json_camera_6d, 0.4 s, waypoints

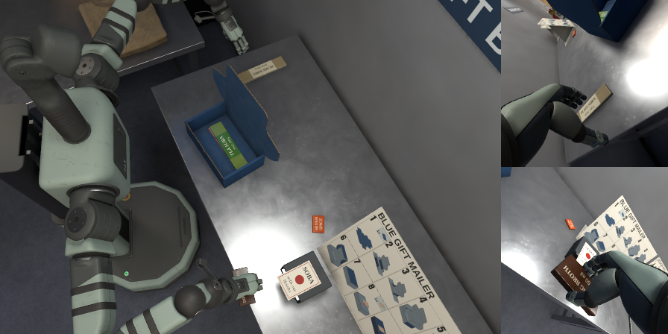R -19 327 1092, -5 40 92, 95 -26 17, 40, tips 13 12 105, 17 65 105, 4 64 106, -10 64 102. L -61 -460 1483, 10 29 95, -61 -74 29, 70, tips 13 2 104, 18 -81 106, 3 -80 106, -10 -81 102. Base. Camera 2097, 4 -39 -92
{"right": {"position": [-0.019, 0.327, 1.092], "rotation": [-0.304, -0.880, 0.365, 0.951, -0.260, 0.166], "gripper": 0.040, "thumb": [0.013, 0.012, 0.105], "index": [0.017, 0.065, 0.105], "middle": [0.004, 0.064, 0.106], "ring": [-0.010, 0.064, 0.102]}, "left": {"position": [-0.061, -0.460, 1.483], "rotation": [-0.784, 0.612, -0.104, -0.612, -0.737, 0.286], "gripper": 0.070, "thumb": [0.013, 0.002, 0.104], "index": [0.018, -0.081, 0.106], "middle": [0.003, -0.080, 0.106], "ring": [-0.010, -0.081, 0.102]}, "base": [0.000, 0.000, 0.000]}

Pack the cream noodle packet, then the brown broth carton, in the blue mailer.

{"right": {"position": [-0.019, 0.328, 1.092], "rotation": [-0.302, -0.880, 0.366, 0.952, -0.258, 0.166], "gripper": 0.025, "thumb": [0.013, 0.033, 0.101], "index": [0.017, 0.054, 0.103], "middle": [0.003, 0.057, 0.104], "ring": [-0.010, 0.061, 0.101]}, "left": {"position": [-0.061, -0.459, 1.483], "rotation": [-0.782, 0.614, -0.105, -0.616, -0.738, 0.277], "gripper": 0.070, "thumb": [0.012, 0.002, 0.104], "index": [0.018, -0.081, 0.105], "middle": [0.003, -0.080, 0.106], "ring": [-0.010, -0.081, 0.102]}, "base": [0.016, 0.037, -0.140]}
